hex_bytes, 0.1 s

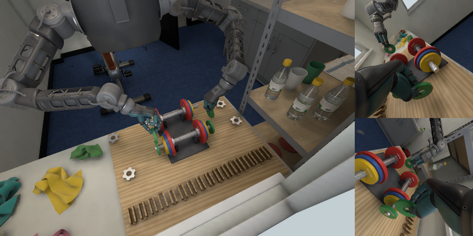R -143 580 417, 18 89 -42, 92 0 39, 4, tips 15 38 124, 23 57 125, 6 57 125, -10 43 56. L 130 657 600, 1 100 -5, 92 1 40, 4, tips 15 -36 124, 24 -56 126, 6 -56 125, -10 -42 56. Base. Camera 788, -5 77 64, 100 7 0

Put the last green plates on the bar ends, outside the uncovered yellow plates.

9327958078078627FAFFF8008008008008008008008008008008008008FB7CD8238058377FEFFF800800800800800800800800800800800800800800800
